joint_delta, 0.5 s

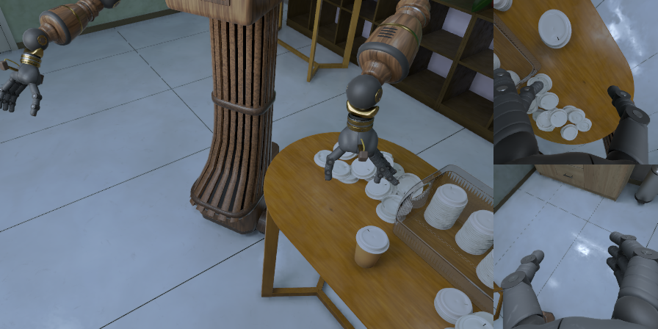R joints -5 44 92 55 -40 80, 584 -463 176, 71 15 -68, 13 -99 -8, 103, tips 0 -61 145, 23 59 147, 0 59 147, -23 59 147. L joints -27 84 99 70 -59 122, 412 602 211, 11 13 -99, 30 -95 -9, 104, tips 0 62 145, 23 -99 132, 0 -60 147, -23 -99 132. Torso joints 880. Camera 1151 674 898, -65 -33 -69, -46 89 1

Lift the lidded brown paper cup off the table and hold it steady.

R643332336583374197497t500501499i500499499m500499499r500499499 L642396446298430771484t500496500i500497497m500507500r500497497
